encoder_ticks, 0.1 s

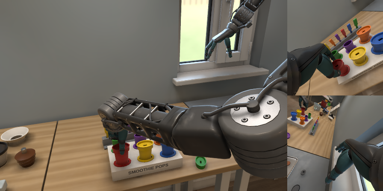R joints 2 138 -39 138 37 4 70, 355 -379 293, 0 0 -100, 91 42 0, 96, tips 15 -12 123, 21 106 124, 4 106 125, -13 107 122. L joints 43 53 -58 83 86 -47 -38, 577 286 114, 1 0 -100, -63 78 -1, 21, tips 15 -21 124, 15 -69 125, 7 -46 63, -10 -43 56. Torso joints 523. Base. Camera 235 801 568, 40 -83 -40, -91 -42 -4
2075,3623,1609,3623,2463,2091,2844,96,15,-12,123,21,106,124,4,106,125,-13,107,122,2534,2653,1387,2990,3032,1519,1621,21,15,-21,124,15,-69,125,7,-46,63,-10,-43,56,523,0,0,2048

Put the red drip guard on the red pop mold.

2075,3623,1609,3624,2463,2091,2844,96,15,-12,123,21,106,124,4,106,125,-13,107,122,2529,2648,1387,2981,3032,1524,1613,6,15,-32,122,17,-58,123,7,-45,63,-10,-43,56,523,0,0,2048
